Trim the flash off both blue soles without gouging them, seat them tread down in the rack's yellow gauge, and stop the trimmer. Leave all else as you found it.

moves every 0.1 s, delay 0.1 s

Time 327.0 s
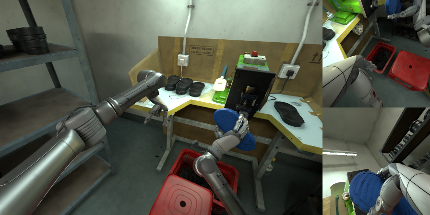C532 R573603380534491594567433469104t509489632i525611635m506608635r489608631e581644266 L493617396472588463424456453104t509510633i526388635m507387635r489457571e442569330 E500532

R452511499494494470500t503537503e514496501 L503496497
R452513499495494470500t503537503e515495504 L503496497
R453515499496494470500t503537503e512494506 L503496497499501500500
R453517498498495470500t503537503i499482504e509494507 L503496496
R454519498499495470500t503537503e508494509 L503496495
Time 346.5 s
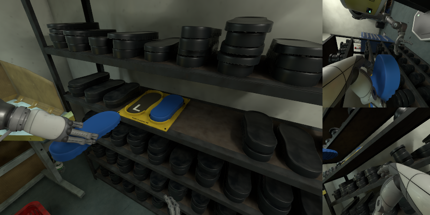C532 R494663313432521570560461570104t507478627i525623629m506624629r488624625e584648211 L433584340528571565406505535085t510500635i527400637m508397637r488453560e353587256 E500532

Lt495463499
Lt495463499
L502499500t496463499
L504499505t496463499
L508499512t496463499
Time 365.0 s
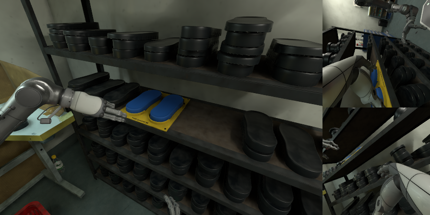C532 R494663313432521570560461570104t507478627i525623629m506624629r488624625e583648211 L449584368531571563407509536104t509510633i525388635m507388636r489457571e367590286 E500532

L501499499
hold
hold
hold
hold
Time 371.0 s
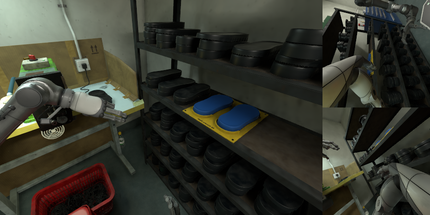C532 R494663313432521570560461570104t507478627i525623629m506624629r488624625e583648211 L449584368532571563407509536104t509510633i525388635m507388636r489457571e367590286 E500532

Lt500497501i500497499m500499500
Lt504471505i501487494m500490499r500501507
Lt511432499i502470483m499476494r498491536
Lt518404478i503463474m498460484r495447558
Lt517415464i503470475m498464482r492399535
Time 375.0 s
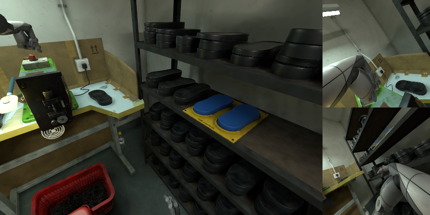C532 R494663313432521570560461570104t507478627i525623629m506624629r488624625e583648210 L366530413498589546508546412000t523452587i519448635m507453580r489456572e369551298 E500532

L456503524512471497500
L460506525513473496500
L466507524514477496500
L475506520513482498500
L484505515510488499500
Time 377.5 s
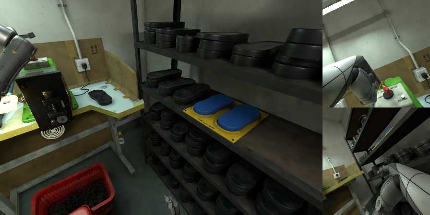C532 R494662313432521570560461570104t507478627i525623629m506624629r488624625e584648210 L338534431475575562558563448000t523452587i519448635m507453580r489456572e382556311 E500532

L501505499
L502507499
L502509499
L501510498
L501510499
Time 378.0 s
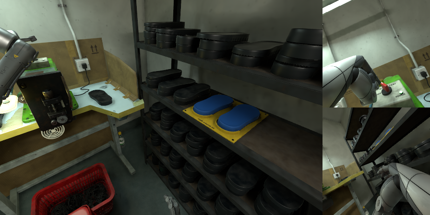C532 R494662313432521570560461570104t507478627i525623629m506624629r488624625e584648210 L338537431475575562558563448000t523452587i519448635m507453580r489456572e381558310 E500532

L502508499
L504507499e498504498
L506505500
L508502502
L510500504
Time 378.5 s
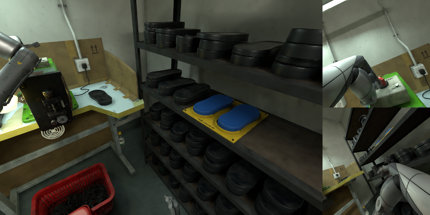C532 R494662313432521570560461570104t507478627i525623629m506624629r488624625e584648210 L339542431475574562558563448000t523452587i519448635m507453580r489456572e380561309 E500532

L509498506
L509498509
L509498510
L509499510
Li499497501
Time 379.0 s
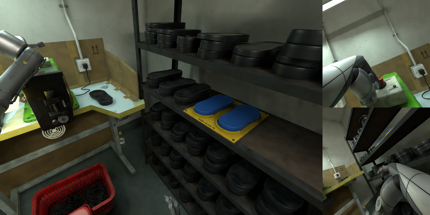C532 R494662314432521570560461570104t507478627i525623629m506624629r488624625e584648211 L342542434475575562558562448000t523452587i519451634m507453580r489456572e384560312 E500532

hold
L499497495i499496501
L499494495
L500488496i499496501
L501482498
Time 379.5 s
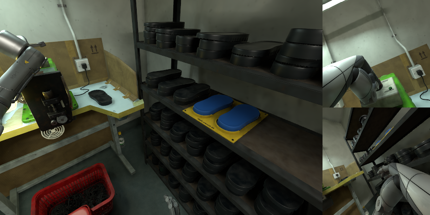C532 R494662313432521570560461570104t507478627i525623629m506624629r488624625e584648210 L342542434475575562558563448000t523452587i519450634m507453580r489456572e383560312 E500532

L502480498i499495502
L502480498i500497501
L501484498i500499500
L501489499
L501495499i500501500
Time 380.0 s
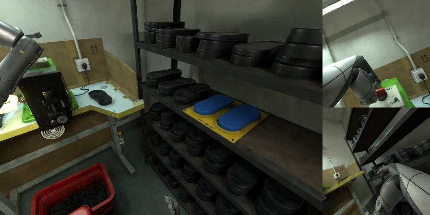C532 R494662313432521570560461570104t507478627i525623629m506624629r488624625e583648210 L342533434475575562558563448000t523452587i519447635m507453580r489456572e385554313 E500532

Li500502500
Li500501500
hold
hold
hold
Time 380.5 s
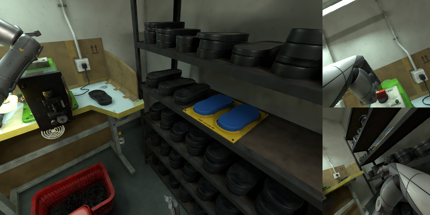C532 R494662313432521570560461570104t507478627i525623629m506624629r488624625e584648210 L342532434475575562558563448000t523452587i519449634m507453580r489456572e385553313 E500532

L502498498
hold
hold
L501498498
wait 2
L501493498
L503487499
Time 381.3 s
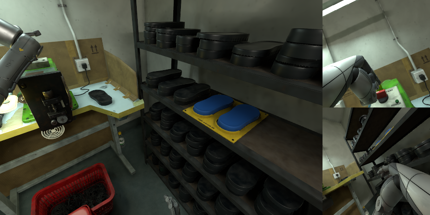C532 R494662313432521570560461570104t507478627i525623629m506624629r488624625e584648210 L342532434475575562558563448000t523452587i519449634m507453580r489456572e385554313 E500532

L512484504500498504500
L524489510500496508500
L540504515499496511500
L552518517498496513500
L557528513496499512500e515521509
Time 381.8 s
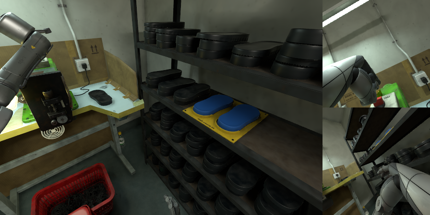C532 R494662313432521570560461570104t507478627i525623629m506624629r488624625e583648210 L350528438466572560554567450000t523452587i519449634m507453580r489456572e391552317 E500532

L557531507494502510500e510522504
L554534499492506507500
L552536494490509506500
L550539490489511505500
L548540487489513504500
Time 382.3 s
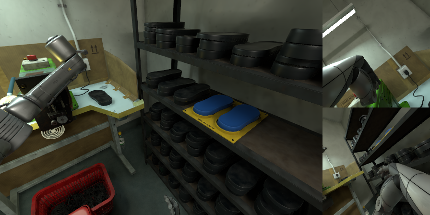C532 R494663313432521570560461570104t507478627i525623629m506624629r488624625e583648210 L378545440457572555539569439000t523452587i519449634m507453580r489456572e395565319 E500532

L545542483488516503500e488523489
L542543480487517504500e484520485
L539544479487519505500
L537545478487520505500
L535548476486521506500
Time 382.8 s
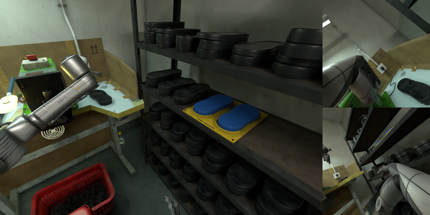C532 R494662313432521570560461570104t507478627i525623629m506624629r488624625e583648210 L401568432464579550514557419000t523452587i519449634m507453580r489456572e389577312 E500532

L532547476486520507500
L527544477487519508500
L522538480489517507500e488503489
L515527485492512505500
L509516491495508503500
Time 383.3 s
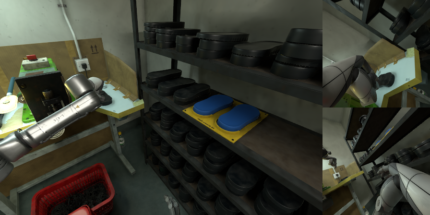C532 R494663313432521570560461570104t507478627i525623629m506624629r488624625e583648210 L416591421469585543479538410000t523452587i519449634m507453580r489456572e382583305 E500532

L504507495497504502500
L501501498
hold
hold
hold
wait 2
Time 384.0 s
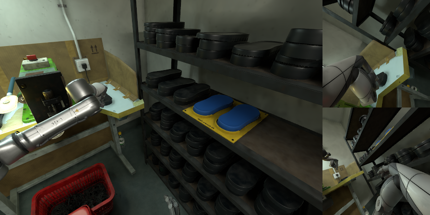C532 R494663313432521570560461570104t507478627i525623629m506624629r488624625e583648210 L418596419469586541472533410000t523452587i519449634m507453580r489456572e380583304 E500532

hold
L500499499t500500502i500497501
Lt498502519i498482504m499499512r500502505
Lt493519541i500466505m499490534r499499526
Lt489543544i502450501m499460550r498471554
Lt489554526i506458497m501438540r498440553
Lt493538507i505474496m501446520r501439531
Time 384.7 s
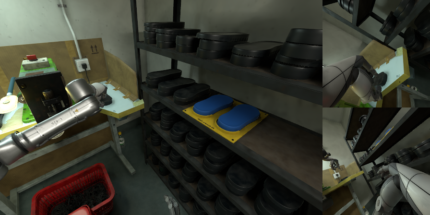C532 R494663313432521570560461570104t507478627i525623629m506624629r488624625e583648210 L418596419469586541472533410045t514480633i519407639m506430626r488445615e380583304 E500532

L501498499t497518498i504487497m501471503r501457506
Lt499507499m500491500r501481498
hold
Lm500499500
Lt500501500
hold
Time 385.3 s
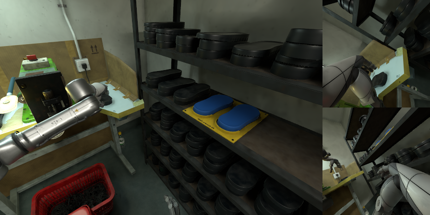C532 R494663313432521570560461570104t507478627i525623629m506624629r488624625e583648210 L418596419469586541472533410104t509510633i524388635m506388636r488387631e380583304 E500532

hold
hold
hold
hold
hold
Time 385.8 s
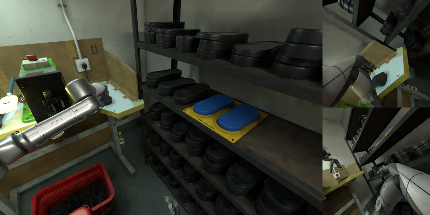C532 R494663313432521570560461570104t507478627i525623629m506624629r488624625e583648210 L418596419469586541472533410104t509510633i524388635m506388636r488387631e380583304 E500532

hold
hold
hold
hold
hold
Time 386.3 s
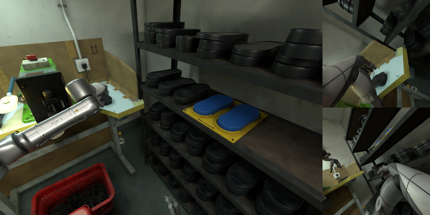C532 R494663313432521570560461570104t507478627i525623629m506624629r488624625e583648210 L418596419469586541472533410104t509510633i524388635m506388636r488387631e380583304 E500532

done
